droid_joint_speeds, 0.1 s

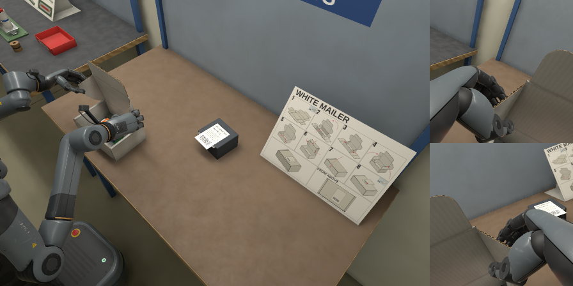R joints -13 31 -21 138 -3 -55 96, 509 -165 1044, 50 64 -58, 79 -61 0, 29, tips 17 24 123, 26 70 124, 6 69 124, -15 69 121. L joints -6 29 -32 135 -11 -58 103, 512 97 1043, 47 -67 -57, -82 -57 0, 29, tips 16 -24 123, 26 -69 123, 6 -70 124, -15 -69 121. Torso joints 726. Base. Camera 118 -870 1811, 49 39 -78, 61 -79 0

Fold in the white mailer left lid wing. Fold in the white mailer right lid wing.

[0.04, 0.80, 0.51, -0.12, 1.55, 0.57, -0.55, 0.60, 0.000, -0.061, 0.000, 0.012, 0.047, 0.010, 0.000, 0.058, 0.001, -0.013, 0.060, -0.001, 0.03, 0.75, 0.46, -0.01, 1.38, 0.64, -0.55, 0.58, -0.010, 0.057, 0.000, 0.012, -0.053, -0.002, 0.000, -0.063, 0.000, -0.012, -0.054, 0.000, 0.000, 0.000, 0.000, 0.00]
